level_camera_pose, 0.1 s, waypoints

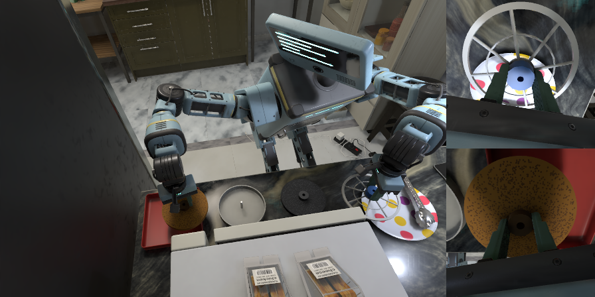R -194 752 415, 0 100 0, -94 0 -34, 33. L 414 722 418, 0 100 0, 10 0 99, 34. Base. Camera 1703, -6 75 66, 100 8 0
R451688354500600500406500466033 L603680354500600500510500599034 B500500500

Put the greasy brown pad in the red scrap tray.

R443691352500600500406500466025 L603681354500600500510500599024
